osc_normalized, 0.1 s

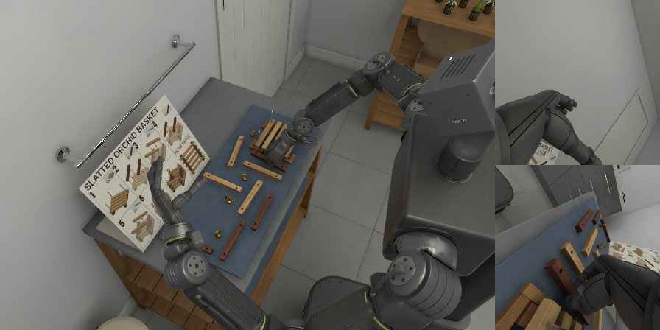R 476 -330 31, 39 -21 -90, 30 95 -9, 6, tips 13 25 104, 13 51 105, 5 37 54, -8 33 50, -18 33 44. L 567 116 510, -7 -99 15, -95 2 -30, 81, tips 13 10 103, 18 -89 104, 3 -89 105, -11 -90 102, -24 -88 86. Base. Camera 280 551 1195, 19 -57 -80, -95 -30 0

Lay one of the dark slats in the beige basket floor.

[0.003, -0.012, 0.100, 0.000, 0.000, 0.000, 1.00, 0.000, 0.000, 0.000, 0.000, 0.000, 0.000, 0.000, 0.000, 0.000, 0.000, 0.000, 0.000, 0.000, 0.000, 0.000, 0.000, 0.000, 0.000, 0.000, 0.000, 0.000, -1.00, 0.000, 0.000, 0.000, 0.000, 0.000, 0.000, 0.000, 0.000, 0.000, 0.000, 0.000, 0.000, 0.000, 0.000, 0.000, 0.000, 0.000, 0.000]
